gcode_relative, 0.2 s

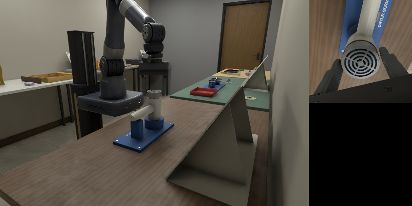R 413 -153 1009, 1 0 -100, -87 -49 -1, 66. Base. Camera 783 -797 1183, -48 83 -28, 87 50 0

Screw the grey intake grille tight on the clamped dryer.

G91 G1 X-1.0 Y-0.2 Z-0.4 A-0.2 B-0.3 C25.7 S65.6
